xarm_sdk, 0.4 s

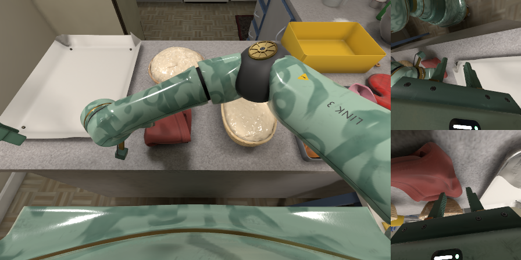R 416 167 64, 61 0 -79, -5 100 -4, 46. L 276 372 203, 1 -35 -94, 47 83 -30, 40. Base. Head 0 60. Camera 118 0 499, 50 0 -87, 0 -100 0
right.set_servo_cartesian([416.0, 167.2, 64.4, -177.1, 37.5, -175.4])
right.set_gripper_position(358)
left.set_servo_cartesian([275.9, 372.0, 202.9, -162.2, 10.0, 153.8])
left.set_gripper_position(306)
base.move(0.0, 0.0, 0.0)
head.move(0.1, 60.1)

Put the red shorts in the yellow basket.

right.set_servo_cartesian([418.4, 167.9, 39.6, -168.0, 37.2, -170.0])
left.set_servo_cartesian([275.9, 372.3, 202.6, -162.2, 10.0, 153.8])
base.move(0.0, 0.1, 0.0)
